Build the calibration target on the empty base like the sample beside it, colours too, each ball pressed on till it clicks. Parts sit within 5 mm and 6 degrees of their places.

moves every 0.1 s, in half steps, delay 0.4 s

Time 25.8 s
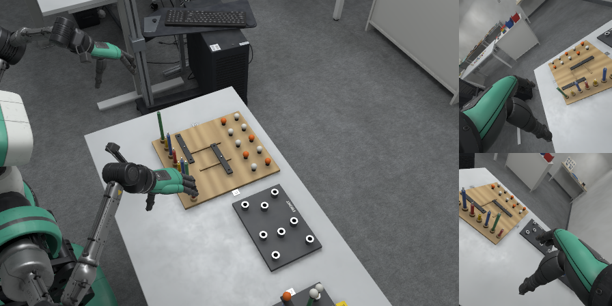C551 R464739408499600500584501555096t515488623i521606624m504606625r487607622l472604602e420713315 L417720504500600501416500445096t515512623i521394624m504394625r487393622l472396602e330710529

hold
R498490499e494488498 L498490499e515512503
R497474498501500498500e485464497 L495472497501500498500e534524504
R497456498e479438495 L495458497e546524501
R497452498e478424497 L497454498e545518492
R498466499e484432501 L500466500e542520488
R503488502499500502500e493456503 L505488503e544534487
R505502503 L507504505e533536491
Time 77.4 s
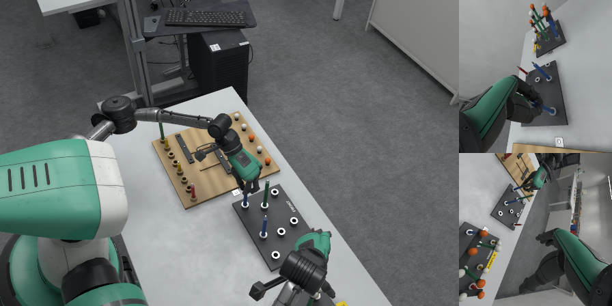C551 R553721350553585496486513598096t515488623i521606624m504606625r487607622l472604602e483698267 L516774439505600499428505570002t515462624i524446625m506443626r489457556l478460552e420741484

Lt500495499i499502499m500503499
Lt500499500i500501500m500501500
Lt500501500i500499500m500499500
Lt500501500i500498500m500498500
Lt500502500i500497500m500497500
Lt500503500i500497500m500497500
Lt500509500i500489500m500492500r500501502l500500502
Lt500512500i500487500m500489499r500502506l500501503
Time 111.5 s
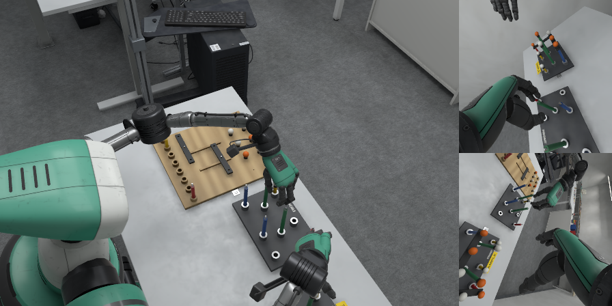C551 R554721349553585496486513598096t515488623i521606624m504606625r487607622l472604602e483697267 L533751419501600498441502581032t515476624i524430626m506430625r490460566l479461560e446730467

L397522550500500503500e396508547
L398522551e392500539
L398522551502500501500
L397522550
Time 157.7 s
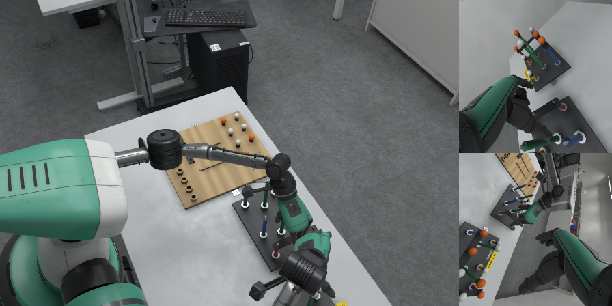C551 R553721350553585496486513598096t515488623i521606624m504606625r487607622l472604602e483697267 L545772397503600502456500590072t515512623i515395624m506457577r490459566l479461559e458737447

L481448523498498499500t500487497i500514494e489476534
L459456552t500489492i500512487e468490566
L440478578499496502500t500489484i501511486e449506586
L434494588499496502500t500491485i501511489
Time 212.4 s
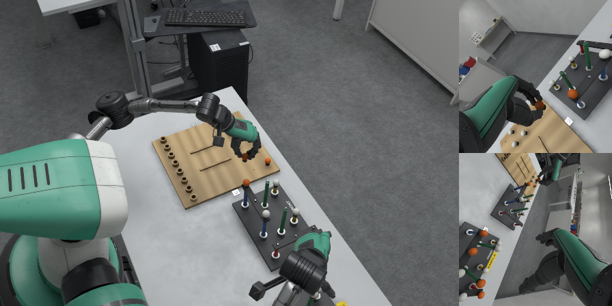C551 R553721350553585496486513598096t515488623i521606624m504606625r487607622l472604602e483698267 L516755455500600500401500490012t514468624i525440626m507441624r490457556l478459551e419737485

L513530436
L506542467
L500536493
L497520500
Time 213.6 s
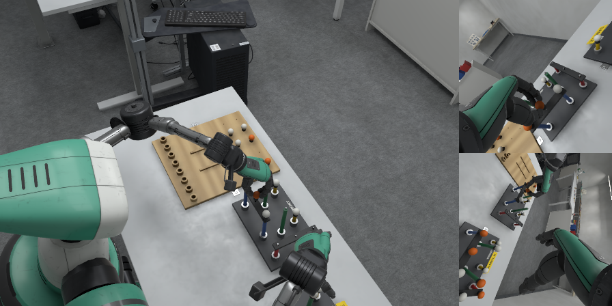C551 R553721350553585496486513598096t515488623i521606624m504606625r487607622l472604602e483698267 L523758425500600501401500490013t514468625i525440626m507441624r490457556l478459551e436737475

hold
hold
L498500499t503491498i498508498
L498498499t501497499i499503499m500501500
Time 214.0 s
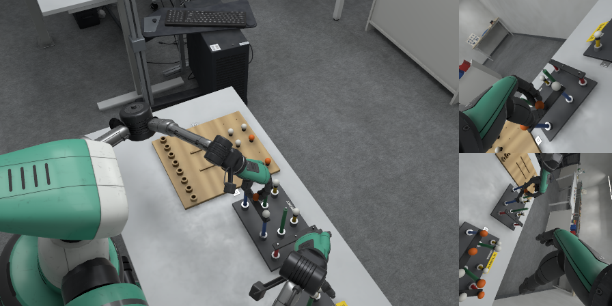C551 R553721350553585496486513598096t515488623i521606624m504606625r487607622l472604602e483698267 L523762426500600501401500490013t514468625i525440626m507441624r490457556l478459551e435739475

L500496500t500501500i500499500m500499500
L500496500t500501500i500499500m500498500
L500496500t500501500i500498500m500497500
Lt500502500i500498500m500497500
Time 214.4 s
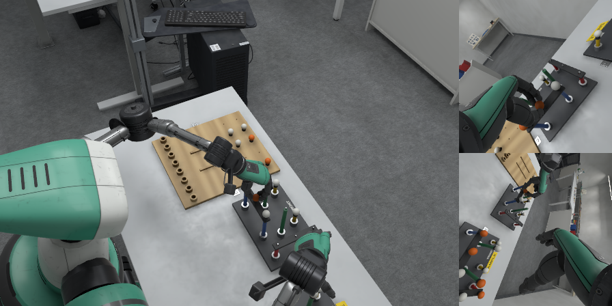C551 R553721350553585496486513598096t515488623i521606624m504606625r487607622l472604602e483698267 L523763426500600501401500490013t515468624i525440626m507441624r490457556l478459551e435739475

Lt500504500i500496500m500496500
Lt500503500m500496501r500502503l501502502
Li499498500r500502506l501502505
Lr500501505l501502505
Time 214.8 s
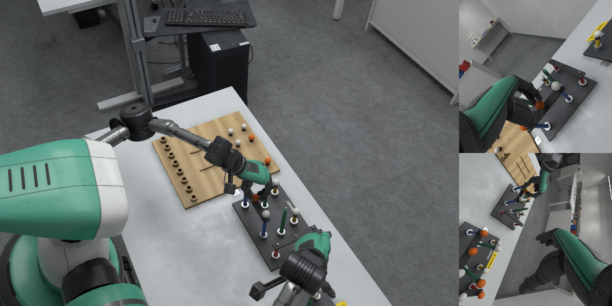C551 R553721350553585496486513598096t515488623i521606624m504606625r487607622l472604602e483698267 L523762425500600501401500490016t515469625i525438626m507440624r490457556l478459551e435739475

Lt501494500i499507500m500505500r500501507l500501507
hold
Lt500494500i500507500m500506500l500500503
Lm500505500
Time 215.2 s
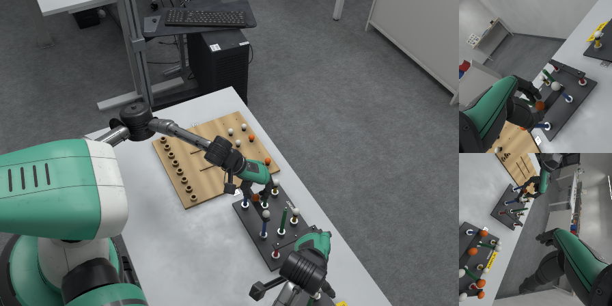C551 R553721350553585496486513598096t515488623i521606624m504606625r487607622l472604602e483698267 L523762425500600501401500490023t514473625i525434626m507435625r490459557l479460552e435739475

Lt500500499i499502499m500505500
Lt501498500i499504499m500501500
Lt501488497i499508498m499504498r500500499l500500499
Lt502479493i498511496m499506496r500500497l501500497
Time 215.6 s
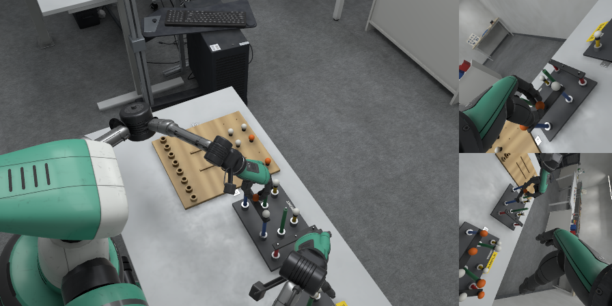C551 R553721350553585496486513598096t515488623i521606624m504606625r487607622l472604602e483698267 L523762425500600501401500490014t515469625i524439626m507440625r490460565l479461560e435739475

Lt502479493m499507496
Lt503479493i497512496m500508496r500500497l501499497
Lt503481494m500509496r500500497l501499497
hold
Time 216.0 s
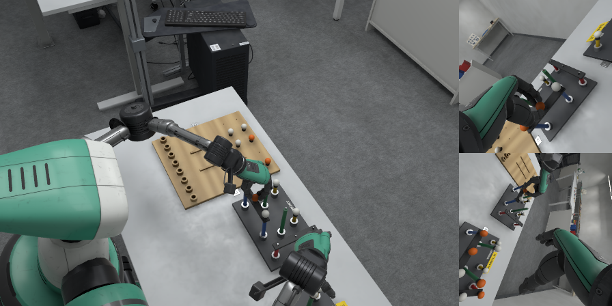C551 R553721350553585496486513598096t515488623i521606624m504606625r487607622l472604602e483698267 L523762425500600501401500490012t515469625i524441626m506442626r490460565l479461560e435739475

L500504500t503482494r500500497l500500498
L497510500r500500497l500500498
L496516499t504480493i498513495l500500498
L496524499t504478492i497514495m499510495r499499498l500499498
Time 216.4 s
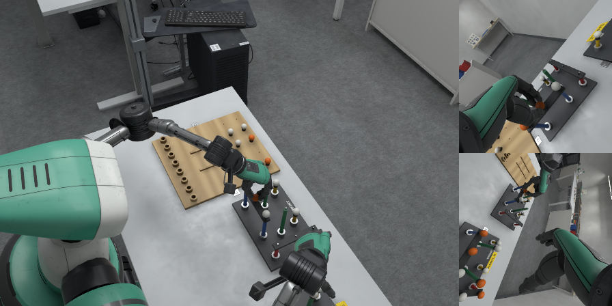C551 R553721350553585496486513598096t515488623i521606624m504606625r487607622l472604602e483698267 L523762425500600501401500490010t514466624i524441626m506442625r490460561l479460556e435739475

L497530500t504475490i497515494m499511494
L497536500t505474490i496516494l500499499
L496538502t505474490i496515494m500511495r500498499l500499499
Li496515494
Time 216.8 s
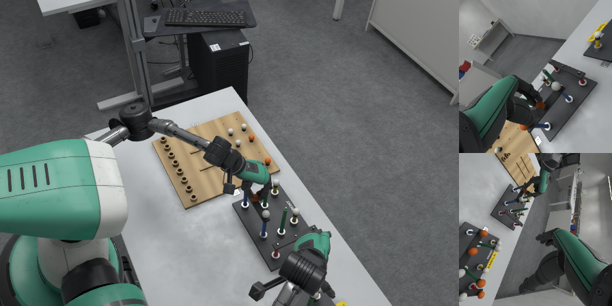C551 R553721350553585496486513598096t515488623i521606624m504606625r487607622l472604602e483698267 L523762425501600501401501490010t514466624i524441626m506442625r491460558l479460553e435739475

hold
hold
L503518502t502487496i498508498m500506498
L506502502t499500500i499500500m499500500
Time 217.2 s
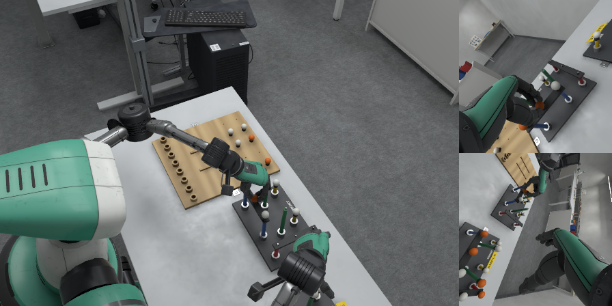C551 R553721349553585496486513598096t515488623i521606624m504606625r487607622l472604602e483698267 L522763425503600500401503490009t513466624i525441626m506443625r490459557l478459552e434740476

L506500502t500501500i500499500m500499500
Lt500502500i500498500m500498500
Lt501502500i500498500m500497500
L497498500t500502500i500497500m500497500
L500478500t501508500i500491499m500491500r500500503l500501503
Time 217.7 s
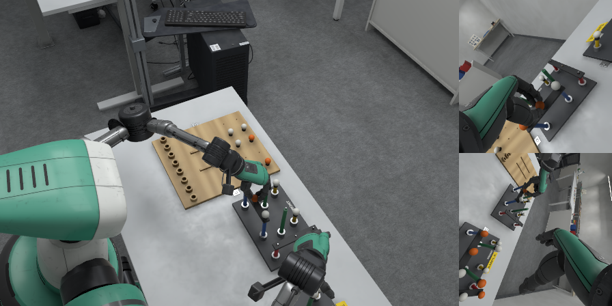C551 R553721349553585496486513598096t515488623i521606624m504606625r487607622l472604602e483698267 L523762425501600501401501490010t513466624i525441626m506442625r490458556l478459551e435740475

L501454506t502512500i499487499m501487500r500501504e504472501
L497440522500502500500t502509500i499490499r500503505l501503504
L491444548500504500500i499495500r500501505l501501504
L486470578500508500500r500501504l501501504
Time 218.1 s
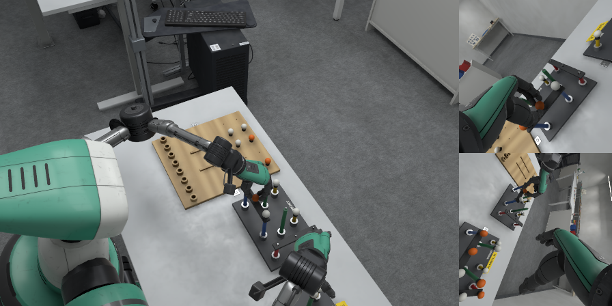C551 R553721350553585496486513598096t515488623i521606624m504606625r487607622l472604602e483698267 L523762425500600501401500490016t513469624i525438626m506440625r490458556l478459551e435740475

L482498602500512500500r500499503
L480516613500512500500i500501500r500500502l500500502
L478518614500512500500r500500502
L478518612500512500500l500500501
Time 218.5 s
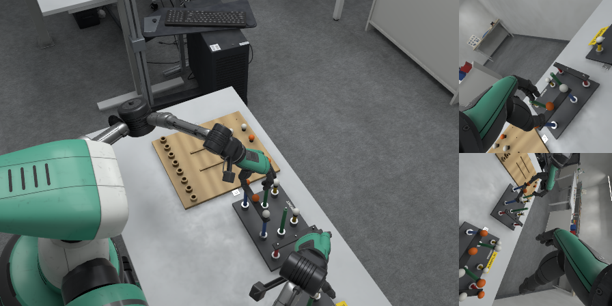C551 R553721349553585496486513598096t515488623i521606624m504606625r487607622l472604602e483698267 L522752430500600501400500491038t514479624i524426625m506427625r490460562l479461556e434735477

L480516613500512500500e442502523
L480516613500512500500e449498518
L480516613500512500500
L480516613500512500500
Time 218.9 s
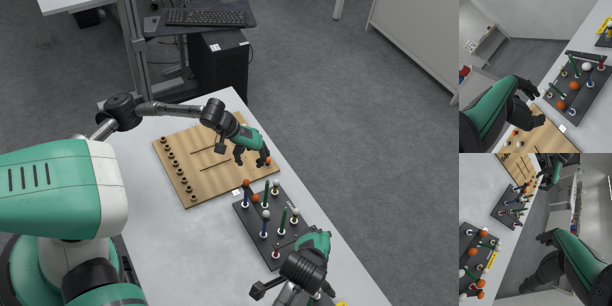C551 R553721350553585496486513598096t515488623i521606624m504606625r487607622l472604602e483698267 L518754451500600501400500499038t514480624i524427626m507427625r490460565l479461559e422737484

L480518613500512500500
L480516613500512500500
L478516612502512501500
L479518610502512501500
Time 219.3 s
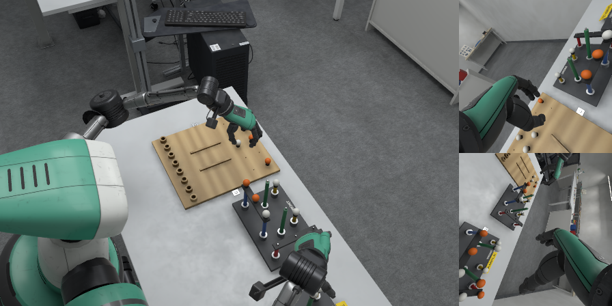C551 R553721350553585496486513598096t515488623i521606624m504606625r487607622l472604602e483697267 L514757474500600500400500508038t514480624i524427626m507427625r490460566l479461559e411737487

L480526608502514501500
L482548592501512498500
L485574573501508498500
L490596542e500524497
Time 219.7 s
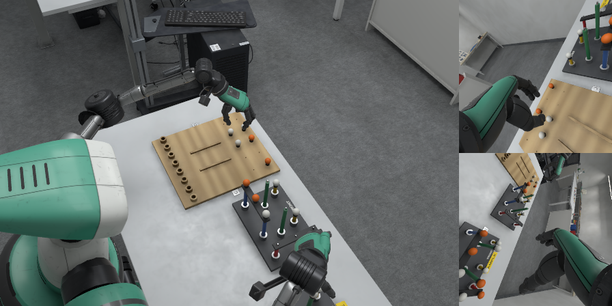C551 R553721350553585496486513598096t515488623i521606624m504606625r487607622l472604602e483697267 L510760497500600500401500517038t514480624i524427626m507427625r490460566l479461559e408738488

L496602517502500501500e495528497
L498586503e492526497
L500562500
L500532500
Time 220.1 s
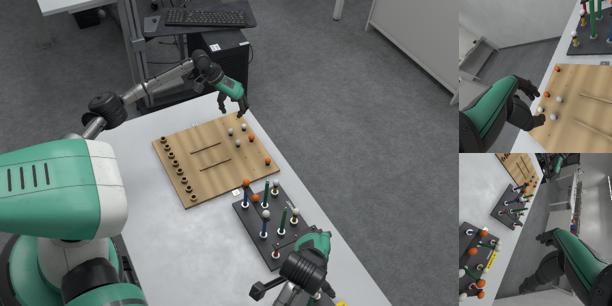C551 R553721350553585496486513598096t515488623i521606624m504606625r487607622l472604602e483697267 L506769515500600499403500524038t514480624i524427626m507427625r490460566l479461559e411740487

hold
hold
hold
hold
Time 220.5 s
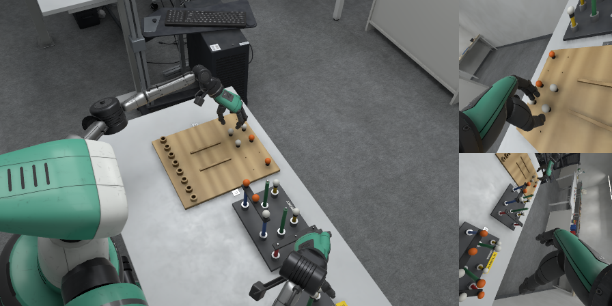C551 R553721350553585496486513598096t515488623i521606624m504606625r487607622l472604602e483697267 L506787518500600500403500525038t514480624i524427626m507427625r490460566l479461559e410745486

L500512497t501497500i500503500m500502500
L500524497t501495500i500505500m500505500
L498530499t500495500i500505500
L500524500t500495500i500506500m500505500
L500516500t500496500i500505500m500505500
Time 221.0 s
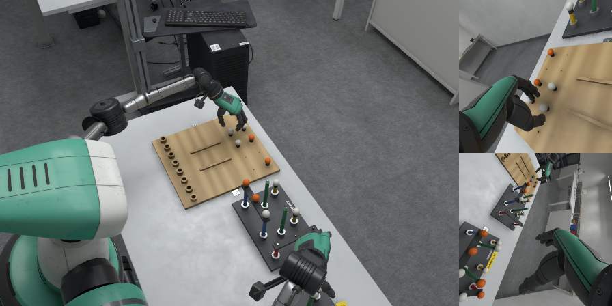C551 R553721350553585496486513598096t515488623i521606624m504606625r487607622l472604602e483697267 L506788518500600500403500525038t514480624i524427626m507427625r490460566l479461559e410746486

Lt500496500i500506500m500505500
L500500500t500496500i500506500m500505500
Lt500496500i500506500m500505500
Lt500496500i500506500m500505500
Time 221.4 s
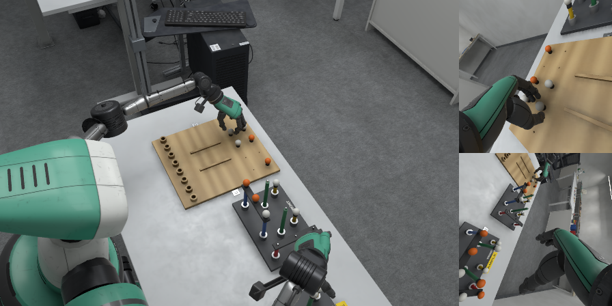C551 R553721350553585496486513598096t515488623i521606624m504606625r487607622l472604602e483697267 L506793517500600500403500524029t515475624i524432626m506431625r490460566l479461559e410748486

Lt500501500i500501500m500505500
Lt500495499i500502499m500501499
Lt501490497i499504498m500502498r500500498l500499498
Lt501488497i499505498m499502498r500500497l501500497
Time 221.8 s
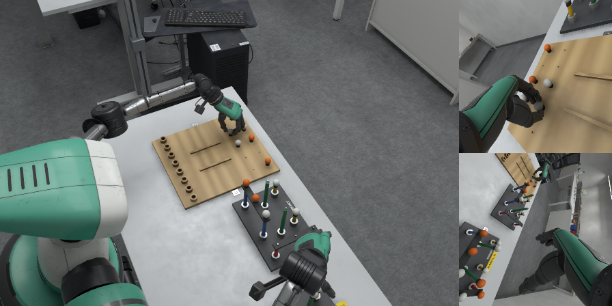C551 R553721350553585496486513598096t515488623i521606624m504606625r487607622l472604602e483697267 L506794517500600500403500525018t515471625i524439626m506437625r490460566l479461559e410748485

L500498500t501491498i499504499l501500497
L500494500i499505499m500504499r500500497l501499498
L500486500r500500497l500500498
L500468500l500500498
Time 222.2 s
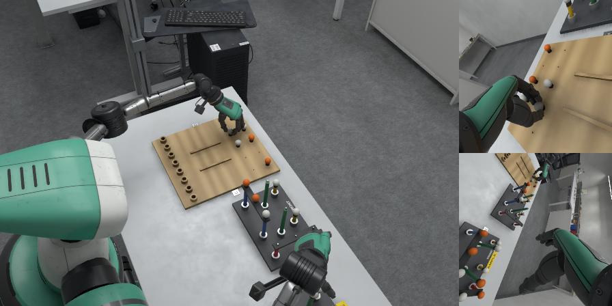C551 R553721350553585496486513598096t515488623i521606624m504606625r487607622l472604602e483697267 L506794517500600500403500525016t515470625i524441626m507439625r490460566l479461559e410748485

L500446500i499505498r500500497l500500498
L501420498
L502400494t501491497r500499497l500499498
L508396479
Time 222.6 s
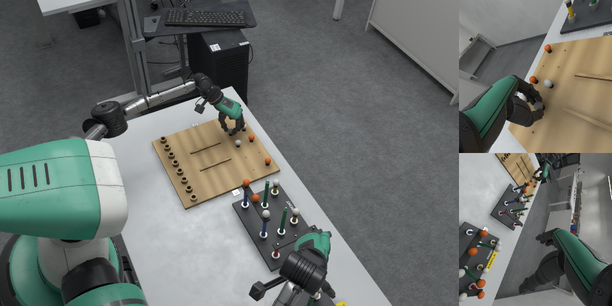C551 R553721350553585496486513598096t515488623i521606624m504606625r487607622l472604602e483697267 L506793517500600500403500524014t515469625i524441626m506439625r490460562l479460556e410748486

L517406458t501490497l500499498e507466505
L528430429500504500500r499499499
L534454409500506500500i499505498r499499499l500499499
L540472398500506500500i499506498m499504498
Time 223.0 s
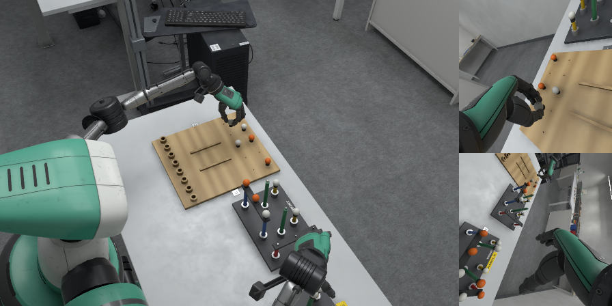C551 R553721350553585496486513598096t515488623i521606624m504606625r487607622l472604602e483697267 L506782517500600500403500525014t515469625i524441625m507439625r491460559l479460554e411743487

L540478398498504499500r500499499
L541480397498504499500t501489497
L539480396500504500500r500499499e532494489
L539480396499506502500e538490485
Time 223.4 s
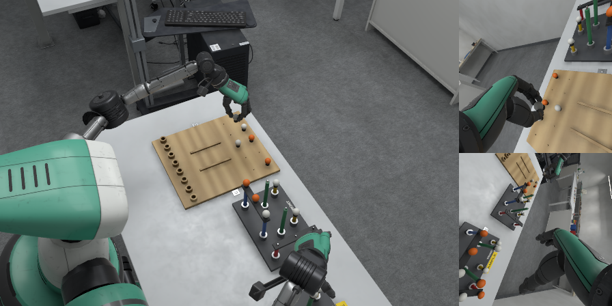C551 R553721350553585496486513598096t515488623i521606624m504606625r487607622l472604602e483698267 L510765507500600501403500526014t515469624i524441625m507439625r490459557l478459552e412738487

L541478397t502489497
L541480397498506499500
L541478397t502488497
L538478397500504500500m500504499
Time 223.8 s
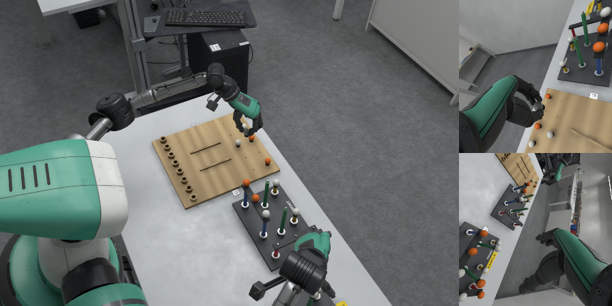C551 R553721350553585496486513598096t515488623i521606624m504606625r487607622l472604602e483698267 L518760487500600501404500529014t515469624i524441625m506440625r490458556l478458551e418738485

L538478397500504500500
L538478397500506500500e554482465
L541480397e555480460
L541480397501504498500e555480456
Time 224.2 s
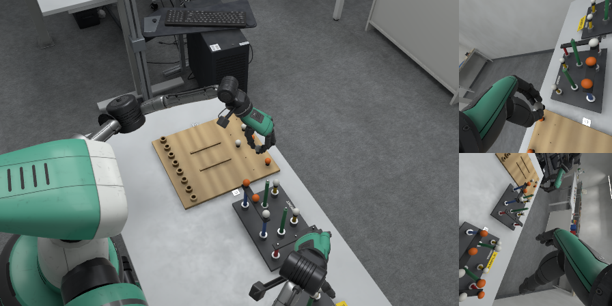C551 R553721350553585496486513598096t515488623i521606624m504606625r487607622l472604602e483697267 L526756466500600500405500532013t515469624i524441625m506440625r490457556l478458551e427737481

L541478397500504497500e556482449
L538478397498504499500e555480443
L538478397500504500500e552476436
L538482397500506500500
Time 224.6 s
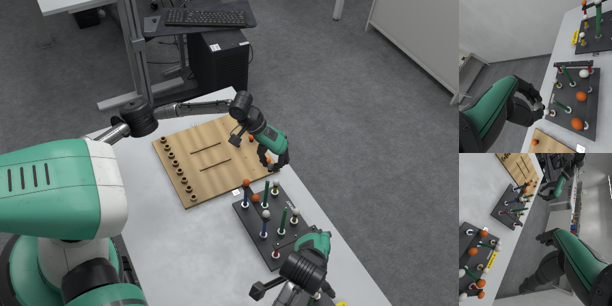C551 R553721350553585496486513598096t515488623i521606624m504606625r487607622l472604602e483698267 L535752442499600500406499535013t515468624i524441625m506440625r490457556l478458551e438734474

L538486400
L535518412501504498500
L528552429
L515584457
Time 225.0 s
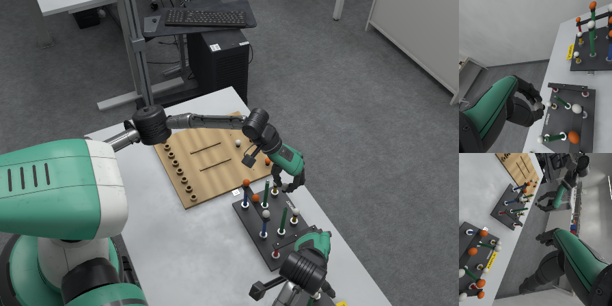C551 R553721350553585496486513598096t515488623i521606624m504606625r487607622l472604602e483697267 L543748424500600500407500537013t515468624i524441625m506440625r490457556l478458551e450730462

L504594483498500499500
L498584499e494538513
L499560502
L500530500
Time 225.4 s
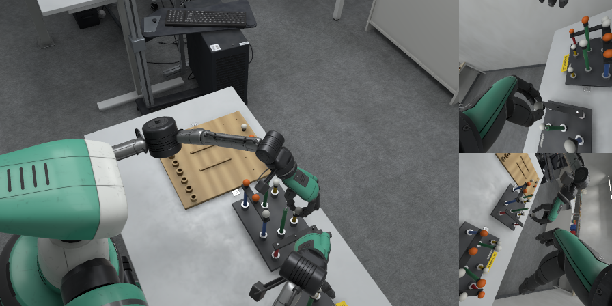C551 R553721349553585496486513598096t515488623i521606624m504606625r487607622l472604602e483697267 L551751403500600501409499541013t515468624i524441625m506440625r490457556l478458551e458729449

hold
hold
hold
L499510502
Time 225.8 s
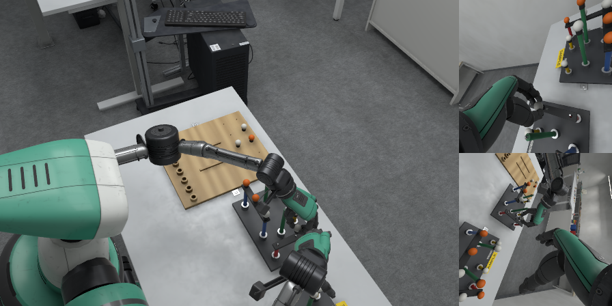C551 R553721350553585496486513598096t515488623i521606624m504606625r487607622l472604602e483698267 L552767401500600501409500540013t515468624i524441625m506440625r490457556l478458551e457736450

L497518500
L497522500
L499518502t501489497i498507498m500505498
L500512500
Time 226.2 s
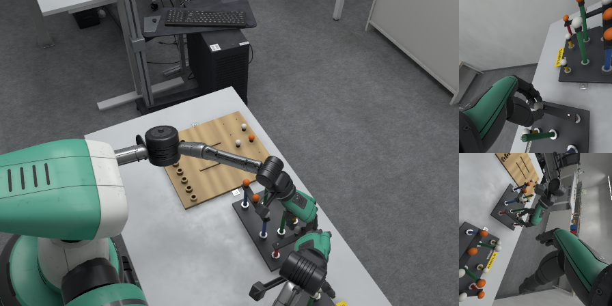C551 R553721350553585496486513598096t515488623i521606624m504606625r487607622l472604602e483698267 L552768401500600501409500541013t515468624i524441625m506440625r490457556l478458551e457737450

hold
hold
hold
Lt500494499i500504499m500502499
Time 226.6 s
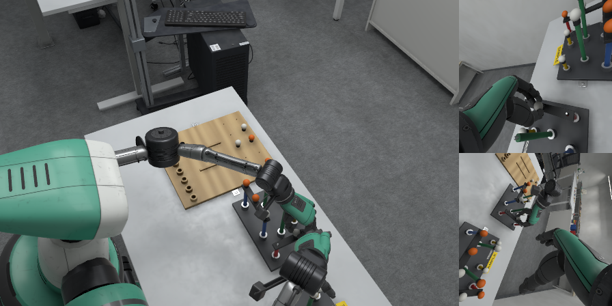C551 R553721350553585496486513598096t515488623i521606624m504606625r487607622l472604602e483698267 L551773401500600501409500541013t515468624i524441626m506440625r490457556l478458551e456739450

L500498500t501500500i501500500m500501500
L500494500t500501500i500499500m500499500
L500492500t500501500i499498500m500498500
Lt500502500i499497500m500497500
Lt500502500i500497500m500497500
Lt500503500i500495500m500496500r500501501l500501501
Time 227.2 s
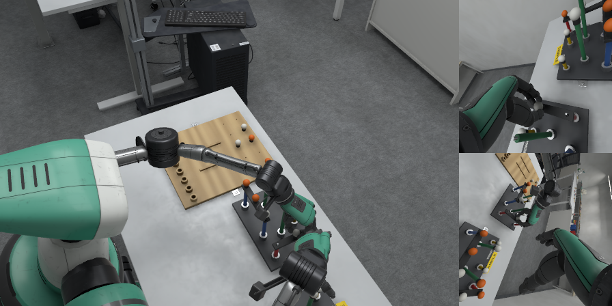C551 R553721350553585496486513598096t515488623i521606624m504606625r487607622l472604602e483698267 L551773401500600501409500541014t515469625i524441626m506440625r490457556l478458551e456739450

Lt500501500r500503503l500500503
Lr500502506l500501503
Lt500493500i500506500m500505500r500501509l501502507
Lm500505500l501502506
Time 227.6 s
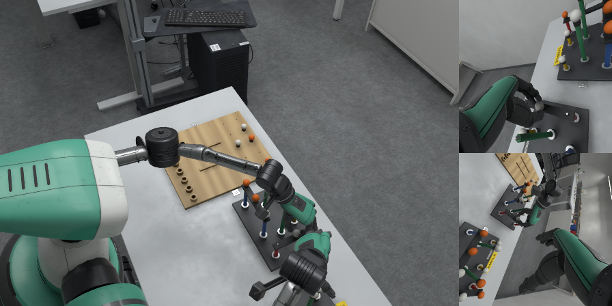C551 R553721350553585496486513598096t515488623i521606624m504606625r487607622l472604602e483698267 L551772401500600501409500541020t515472625i523438626m506437625r490457556l478458551e456739450

Lt500493500i500507500m500505500
Lt500494500i500507500m500505500
Lt500499499i500502499m500505500
Lt500497499i500503499m500501500
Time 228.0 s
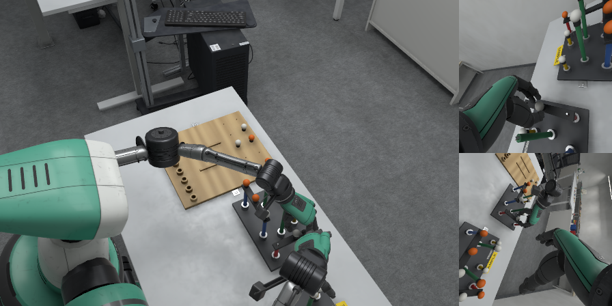C551 R553721350553585496486513598096t515488623i521606624m504606625r487607622l472604602e483698267 L551772401500600501409500541022t515472625i523435626m506435625r490460562l478460555e456739450

Lt501487496i499507498m500503498r500500499l500500499
Lt503477492i498511496m500507496r500500497l500500497
Lm500508496l501500497
Lt503480493i498511496m500509496r500500497
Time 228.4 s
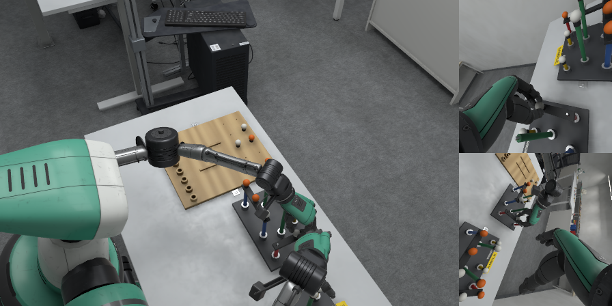C551 R553721350553585496486513598096t515488623i521606624m504606625r487607622l472604602e483698267 L551772401500600500409500541012t515468625i524441627m506441626r490460566l479461559e456739450

Lr500500497l501499498
Ll501500498
Lr500500497l500500498
Lm499510495r500500497l500500498
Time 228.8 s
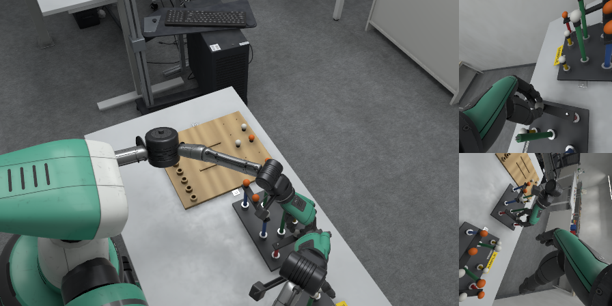C551 R553721350553585496486513598096t515488623i521606624m504606625r487607622l472604602e483698267 L551772401500600500409500541009t514465624i524442626m506440626r490460564l478461558e456739450

L497504500
L497510500r500499497l500499498
L496516502t504480493i497511496l500499498
L496524502t504477491i497512495m500511494
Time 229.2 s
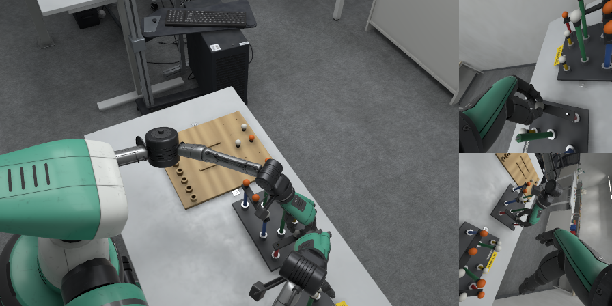C551 R553721350553585496486513598096t515488623i521606624m504606625r487607622l472604602e483698267 L551772401500600501409500541009t514465624i525443626m507440626r490460560l479461554e456739450

L498530503t505475490i496514495m500512494r500499499l500499499
L498536503t505474489
L498538503t504474489r499499499
Li497515494r499499499
